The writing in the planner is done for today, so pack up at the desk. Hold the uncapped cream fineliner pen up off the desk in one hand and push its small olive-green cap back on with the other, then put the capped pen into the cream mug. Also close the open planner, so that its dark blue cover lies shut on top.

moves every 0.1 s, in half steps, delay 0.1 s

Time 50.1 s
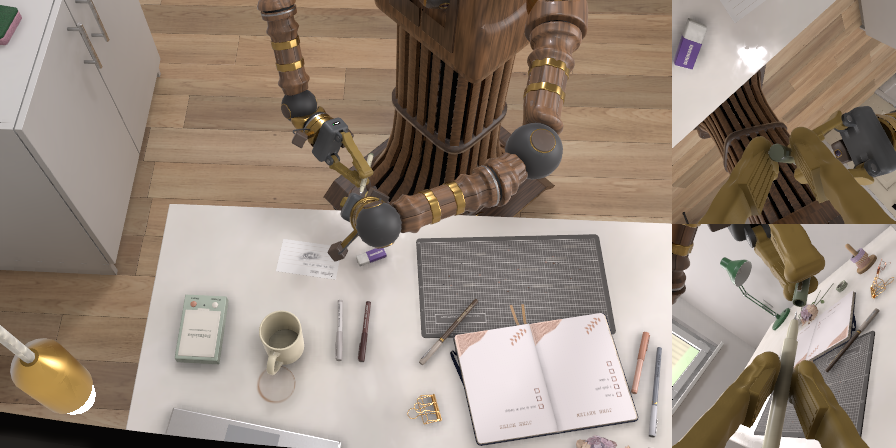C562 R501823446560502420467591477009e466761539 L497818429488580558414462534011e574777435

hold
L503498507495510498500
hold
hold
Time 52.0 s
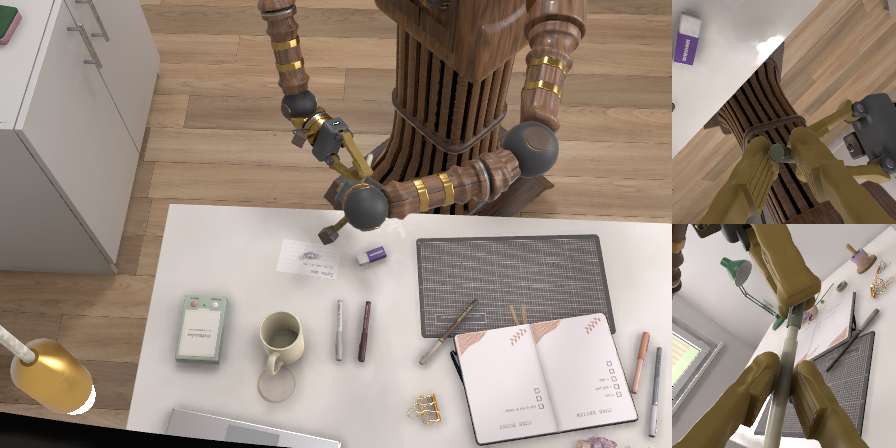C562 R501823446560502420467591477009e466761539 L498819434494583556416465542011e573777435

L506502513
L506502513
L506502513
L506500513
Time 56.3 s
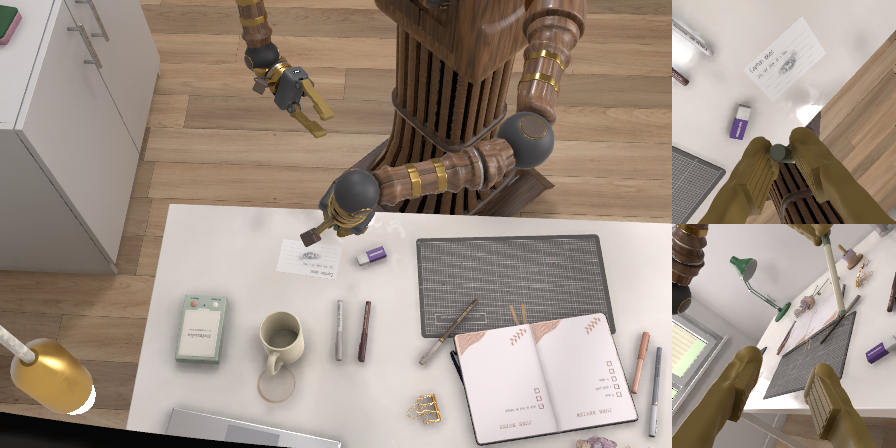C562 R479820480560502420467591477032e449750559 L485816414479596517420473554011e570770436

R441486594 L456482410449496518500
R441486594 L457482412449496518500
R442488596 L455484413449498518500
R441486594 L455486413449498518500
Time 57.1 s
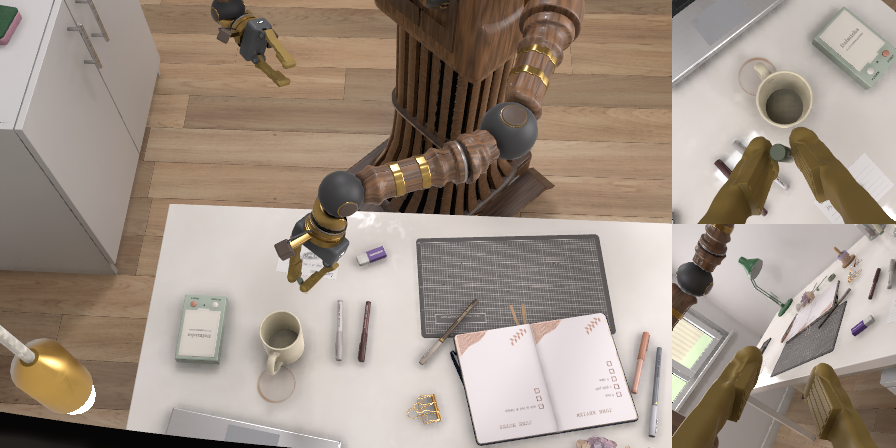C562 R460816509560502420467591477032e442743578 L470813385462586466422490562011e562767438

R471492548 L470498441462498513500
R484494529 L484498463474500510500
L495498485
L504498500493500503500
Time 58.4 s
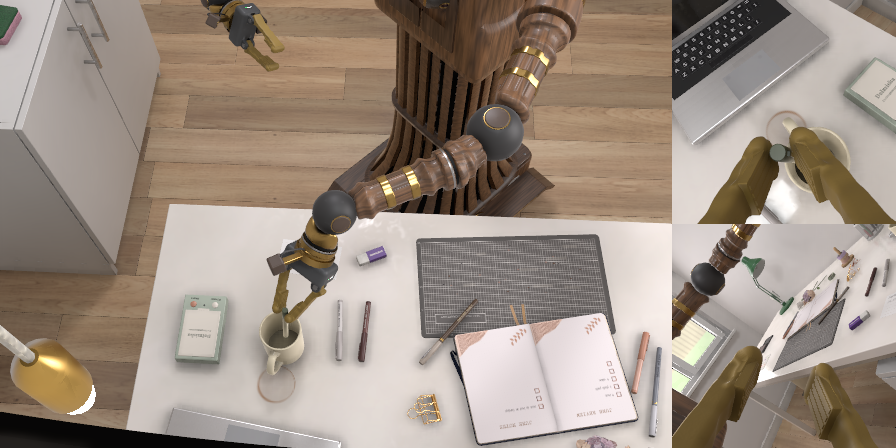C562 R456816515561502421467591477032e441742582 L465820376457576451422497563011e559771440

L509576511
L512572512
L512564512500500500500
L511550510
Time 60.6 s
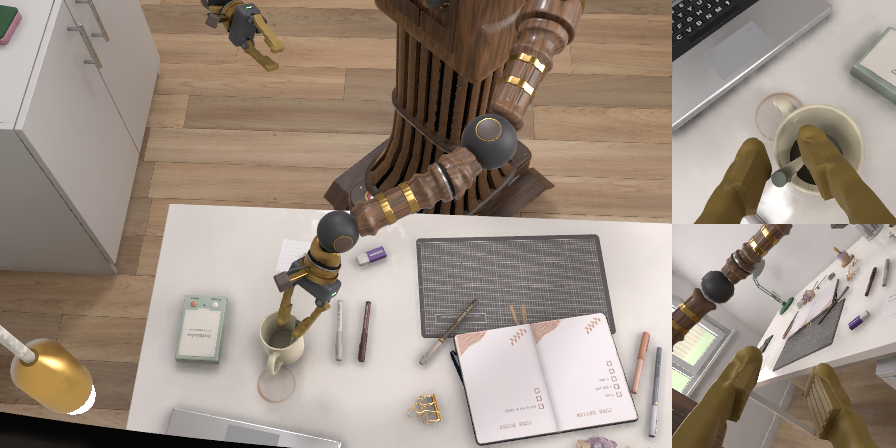C562 R456816515561502421467591477032e441742582 L466834377457576451422496563021e560779440

L525416531
L535404539
L546402543
L565412543498496501500
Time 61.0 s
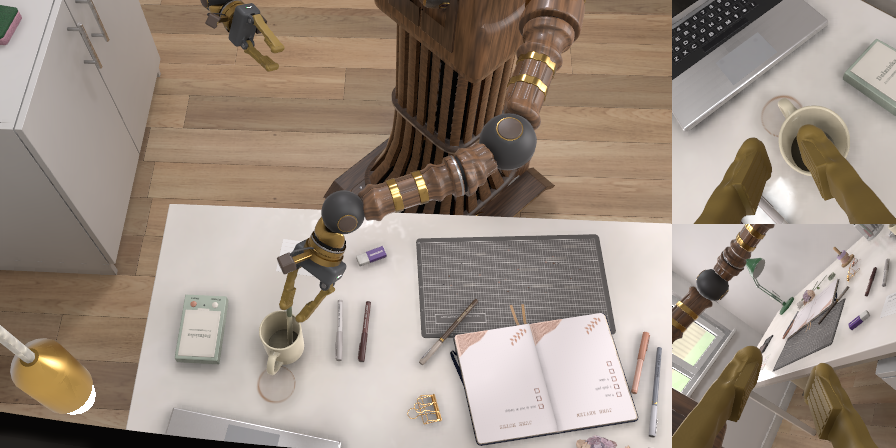C562 R456816515561502421467591477032e441742582 L469821381457576451422496563021e568772436

L590430539498492501500
L613462528498486501500
L633490518496484502500
L643514511496482502500
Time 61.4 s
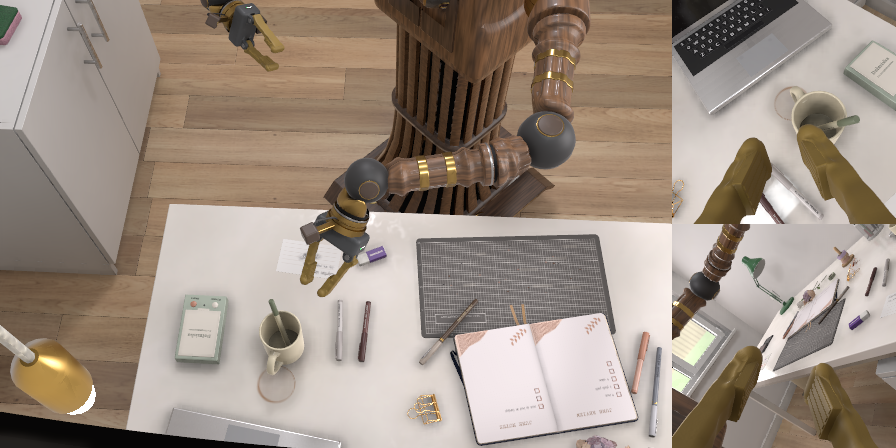C562 R456816515561502421467591477032e441742582 L483810386459574447419497559021e586768433

L647524507496480502506
L649528506496480502500
L647530507496480502518
L647534505496480502500
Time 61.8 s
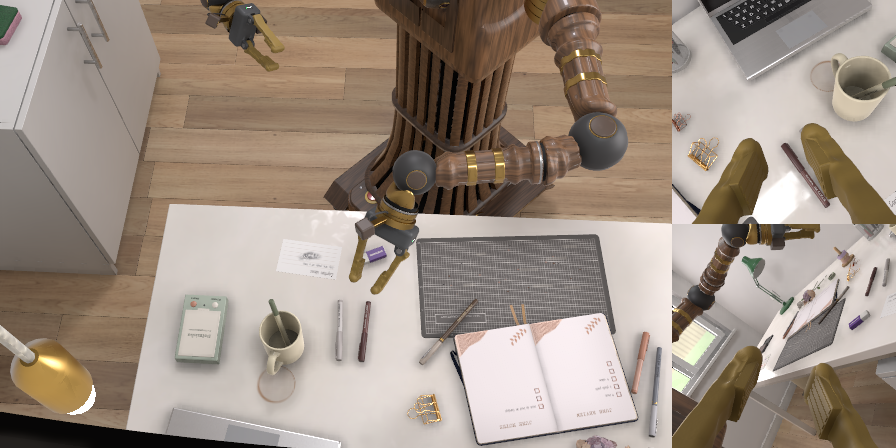C562 R456816515561502421467591477032e441742582 L506813387463572441414497550030e606769434

L647536505496480502520
L647540505496480502500
L645542506496480502526
L645542506496480502500
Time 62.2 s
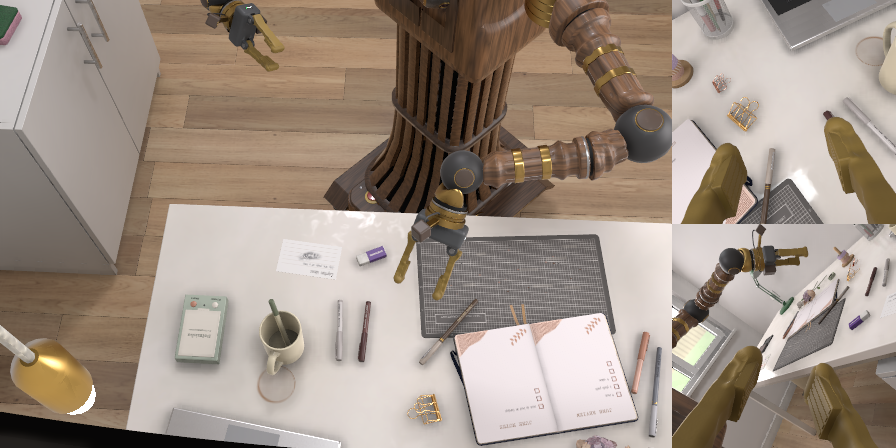C562 R456816515561502421467591477032e441742582 L529819387469570436409497541060e625770439

L643542506497480503522
L643546506496480502500
L640546505496482502512
L640550505496482502500
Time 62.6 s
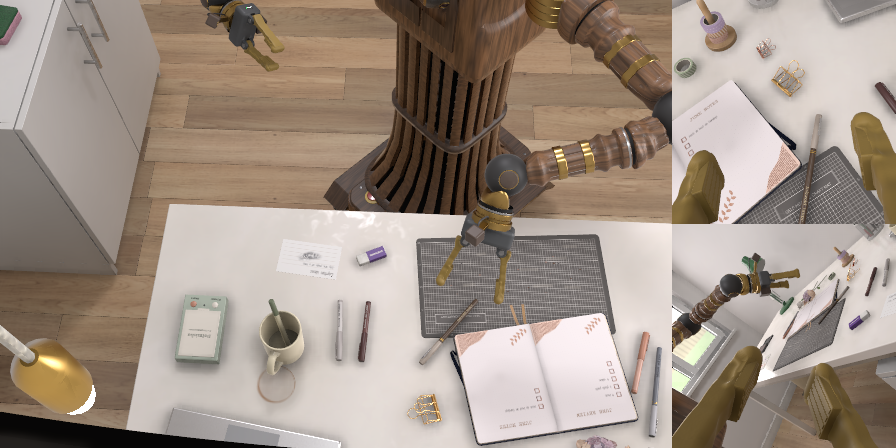C562 R456816515561502421467591477032e441742582 L551826387475568431405496531092e641770448

L640550505496482502500
L638554506495482502500
L637556507495480502500
L636558505496482502500e527490527
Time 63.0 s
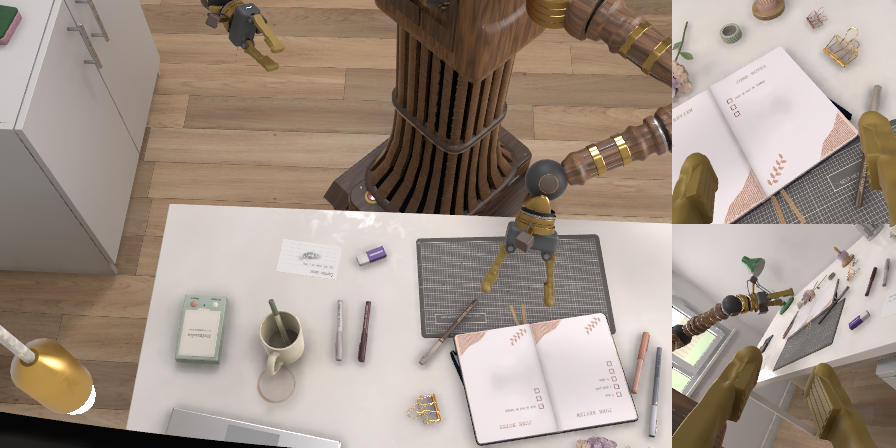C562 R456816515561502421467591477032e441742582 L573835388481566427402495521097e652769459

L636558505497482503500e518488525
L634558506496482502500e517490519
L626556507496482502500e509496511
L605546506496486502500
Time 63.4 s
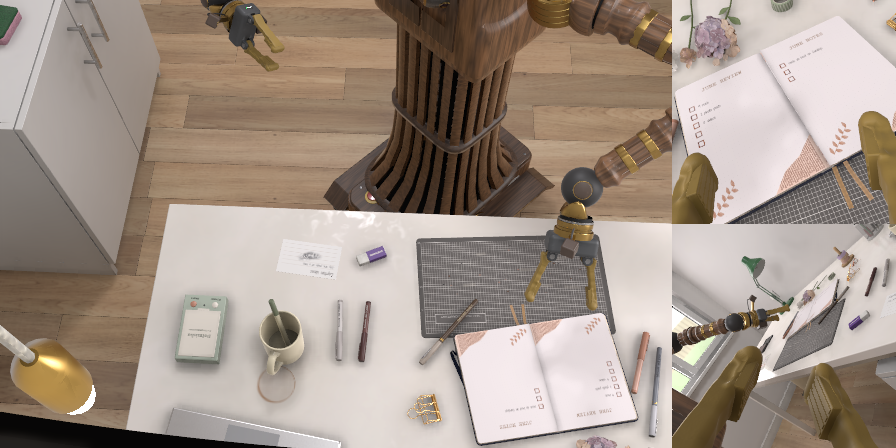C562 R456816515561502421467591477032e441742582 L595844388488564424401494511097e658766466

L580534504496488502500
L552520503
hold
hold
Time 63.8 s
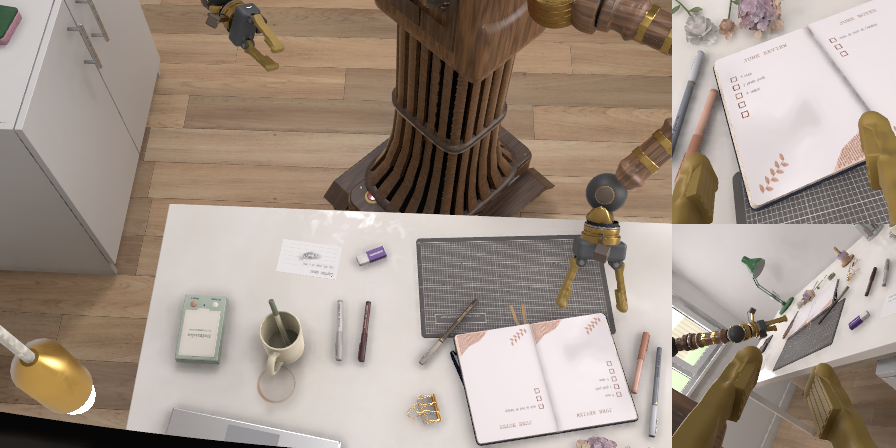C562 R456816515561502421467591477032e441742582 L607850389492563423400493505097e660766469

hold
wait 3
L501502502
L502502499
hold
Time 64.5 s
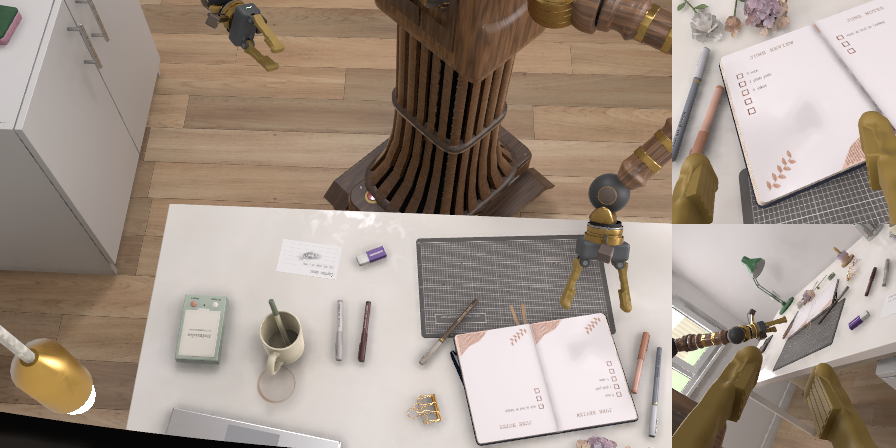C562 R456816515561502421467591477032e441742582 L607850389492563423400494505097e660766469

hold
hold
L504516485
L504532465
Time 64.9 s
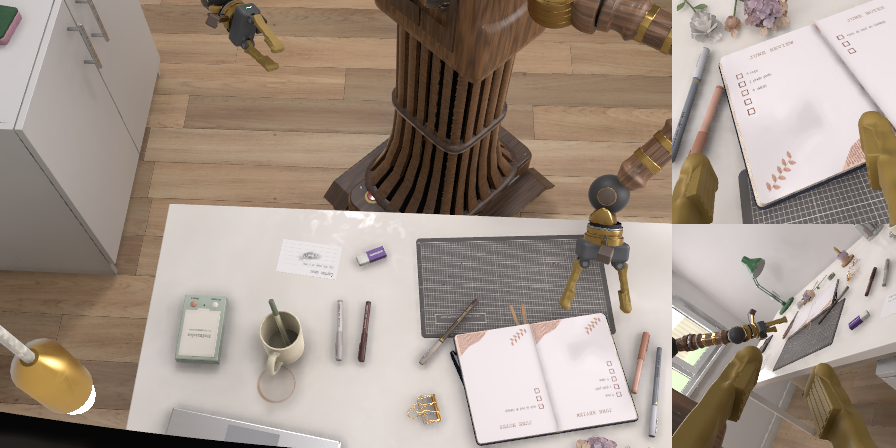C562 R456816515561502421467591477032e441742582 L608850388492563423400494505097e660767468

L507552447
L506560440
L507562453
L504556470
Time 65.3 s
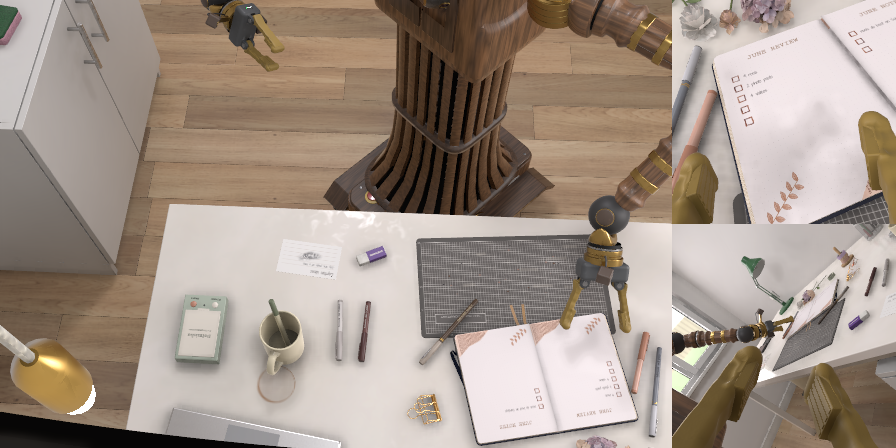C562 R456816515561502421467591477032e441742582 L608860379492563423400493505097e654770460

L498542486
L491526495
L487512499
L485508500
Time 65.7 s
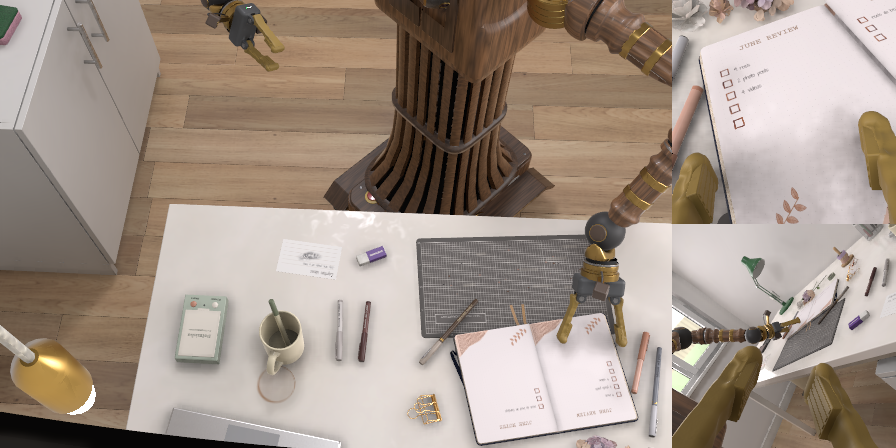C562 R456816515561502421467591477032e441742582 L607865377492563423400493505097e650772456

L489514500
L494522501501502502500
L495524502
hold
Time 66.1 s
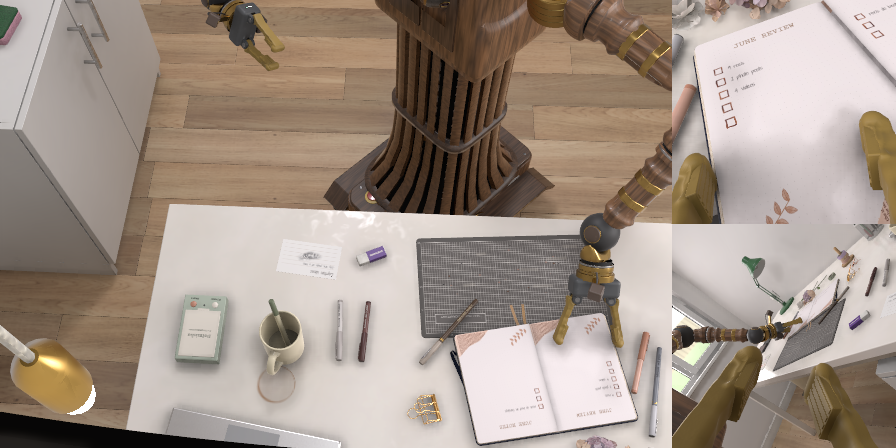C562 R456816515561502421467591477032e441742582 L606866377492562422400493505098e647773454

L496518502503502497500
L496518502506502493500
L496518502505502491500
L496518502503502492497
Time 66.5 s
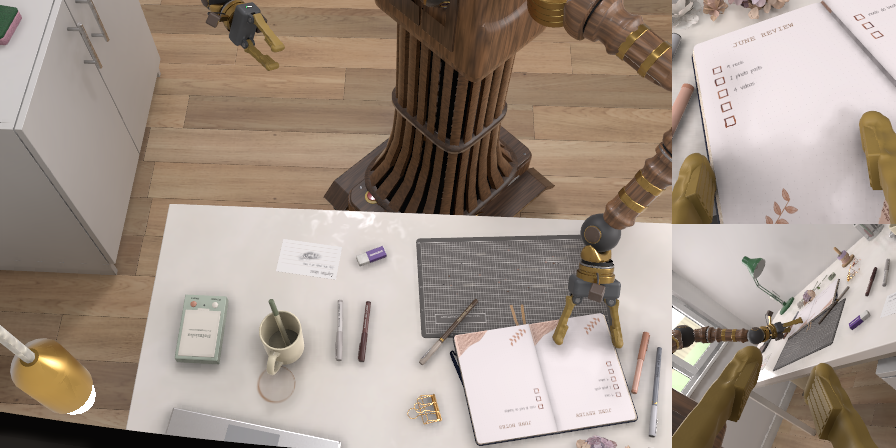C562 R456816516561502421467591477032e441742582 L606866377492563422400493505098e647773454

hold
hold
hold
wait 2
L496514502504502489500
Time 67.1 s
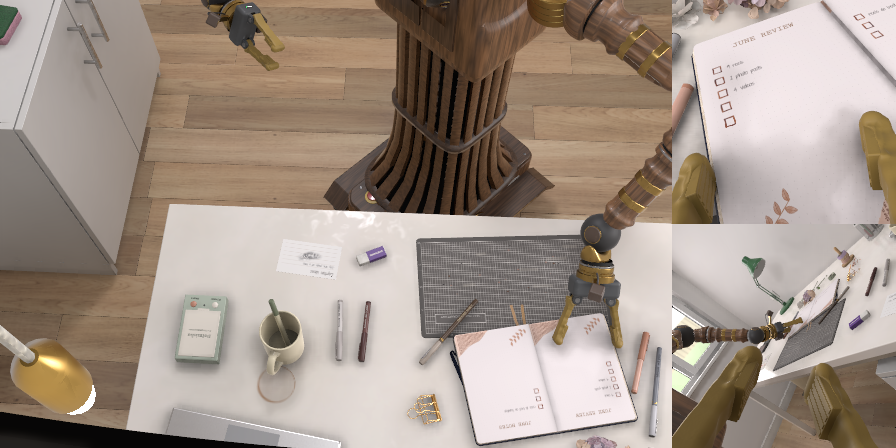C562 R456816516561502421467591477032e441742582 L606866377492562422400493505098e647773454

L496512502505502487490
L496508502504502485490
L496506502503502481490
L494504501503502477500
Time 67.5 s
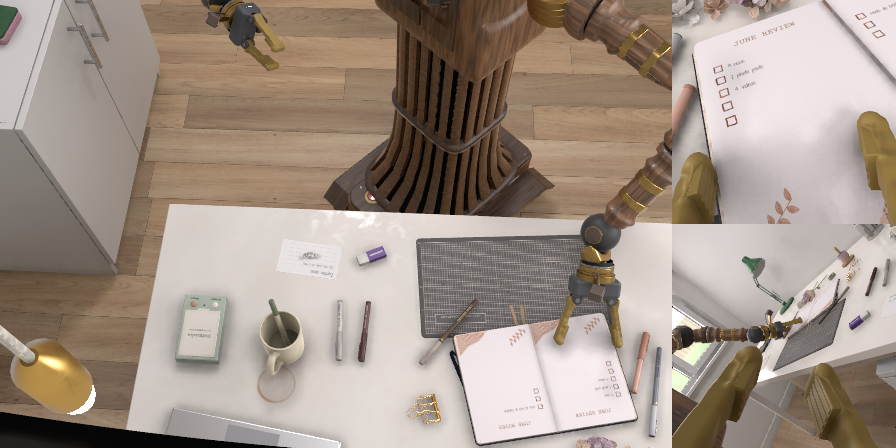C562 R456816515561502421467591477032e441742582 L606866377493563423400495504095e648773454

L494500501504504474500
L491494500505504467500
L491490500505504463500
L489486500507504457500
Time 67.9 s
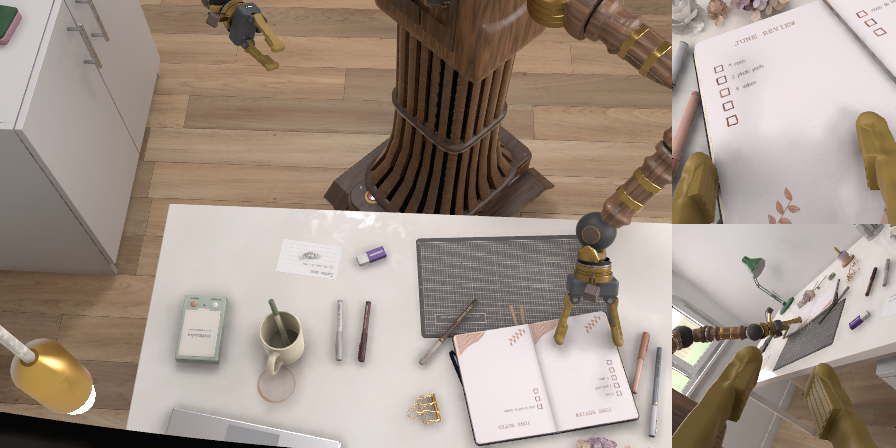C562 R456816515561502421467591477032e441742582 L606864377499565424400503504094e648773455

L487486501507504457500
L485486500507502457500
L485488500507502457500
L482488499507504457500
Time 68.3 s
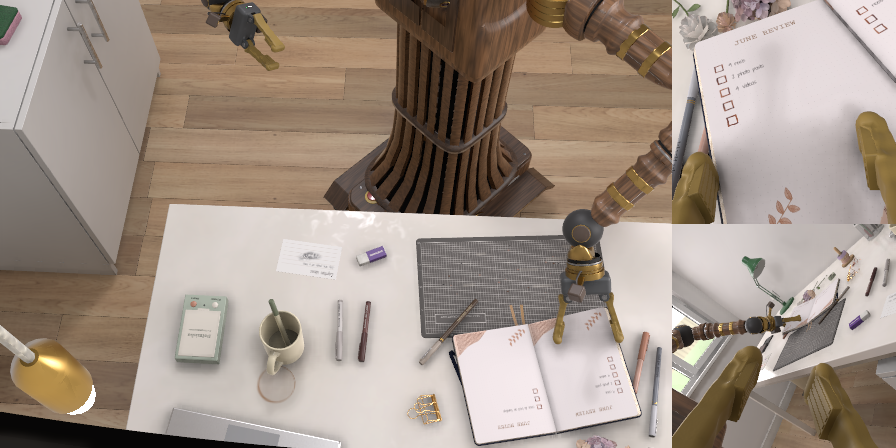C562 R456816515561502421467591477032e441742582 L604859376512566426403524505094e646773453

L482488499507504457500
L480490500505504458500
L479490498505504458500
L478492499505504458505
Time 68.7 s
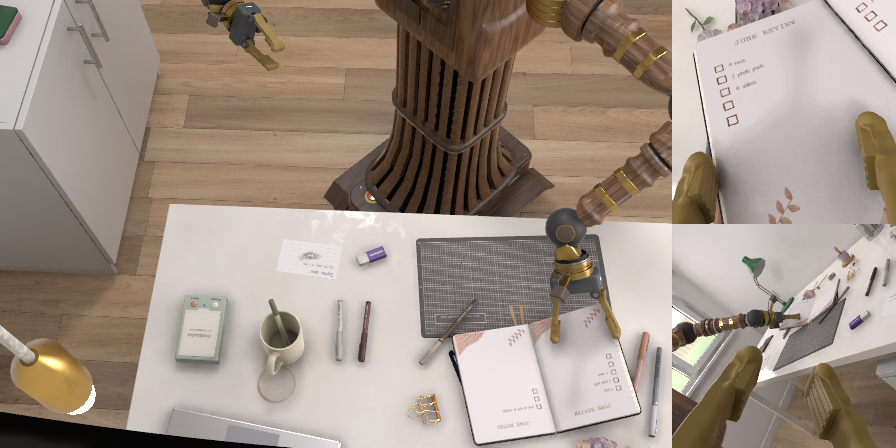C562 R456816515561502421467591477032e441742582 L602854376524565428409541506094e643773450

L476492500507502457500
L475494498508502459500
L475496498508502459500e416516450
L475498498506502460500
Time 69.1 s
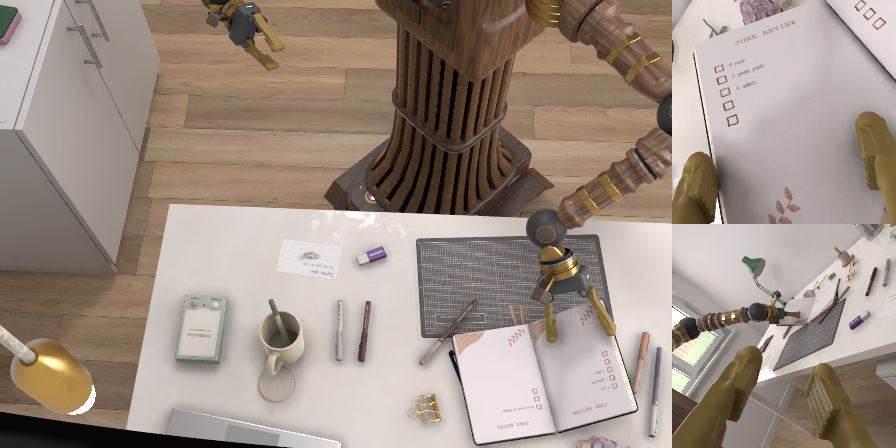C562 R456816516561502421467591477032e441742582 L599850375536561430418557508094e637773446

L475500498507504462500
L475500498507504462500
L475502498507502462500
L473502499507502462500
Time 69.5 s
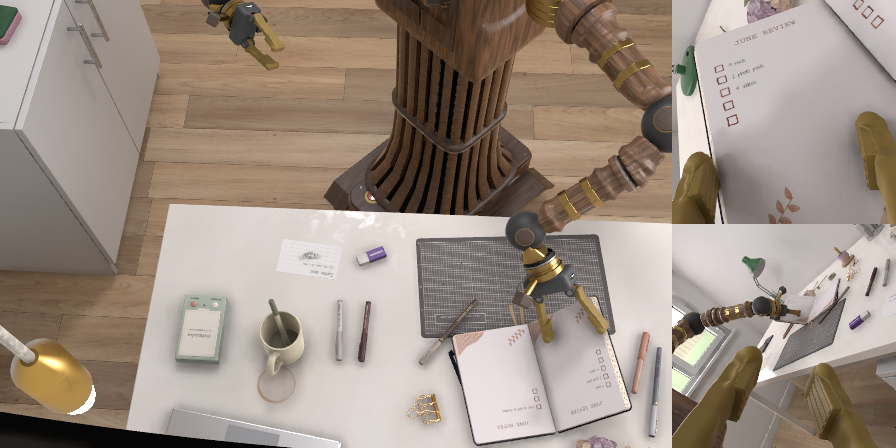C562 R456816516561502421467591477032e441742582 L596847375547555431431571510094e629774442

L475504498508502464500
L475504498508502464500
L475506498508504464500
L475506498508504464500
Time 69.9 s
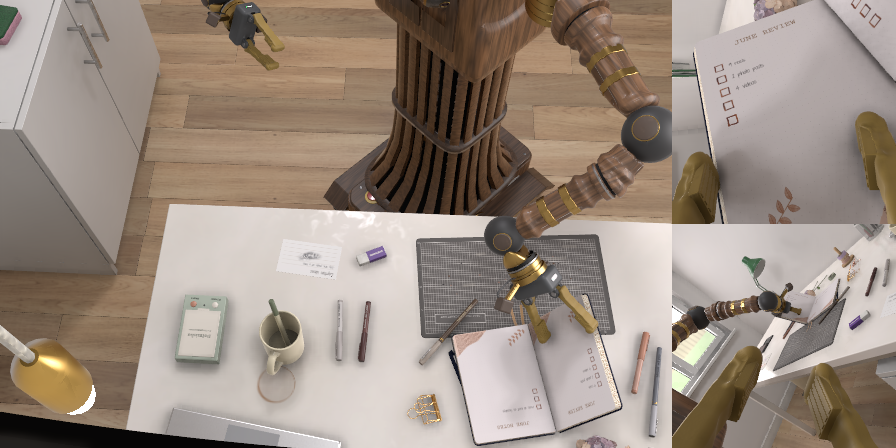C562 R456816516561502421467591477032e441742582 L592845374556548432445583512094e621775438

L475508498508504464500
L477508497508502464500
L478510499508502464500
L479510498508502464500
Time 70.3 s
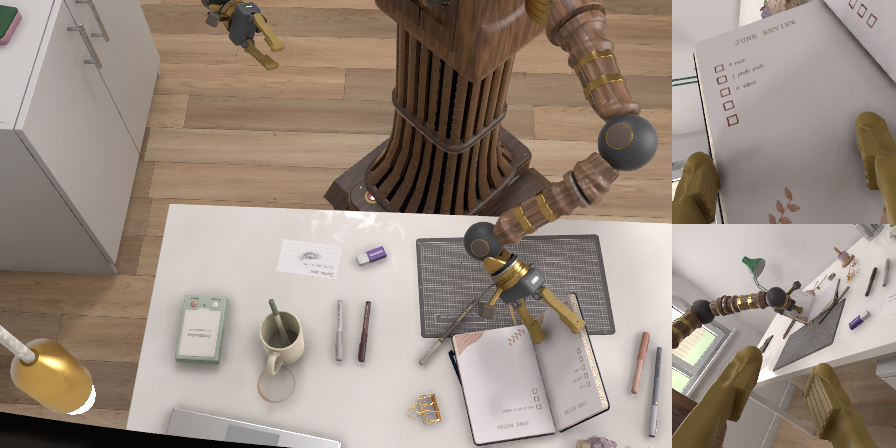C562 R456816516561502421467591477032e441742582 L587843374564538433462591514094e610776435

L479512498509502465500
L479512498509502465500
L481514497509502465500
L482514499509502465500
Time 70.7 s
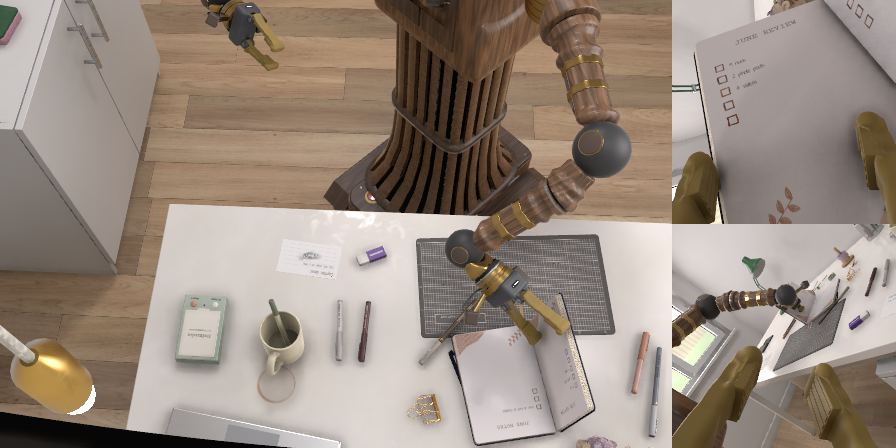C562 R456816516561502421467591477032e441742582 L583842373570527434479596517094e600778433

L482514499511502465500
L484514498511502465500
L484516498511502465500
L485516500511502465500
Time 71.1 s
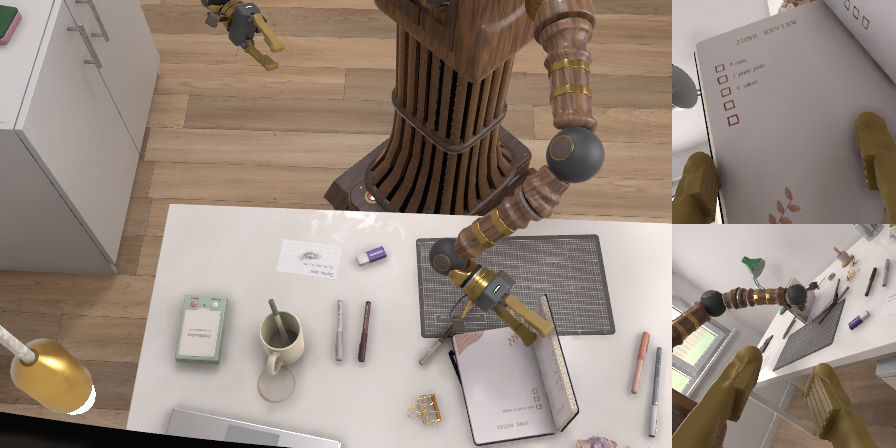C562 R456816515561502421467591477032e441742582 L578842372574515434497598519093e590781434

L485512500510502467510
L484500498511506480500
L481484497509512496500
L477472497510520513500
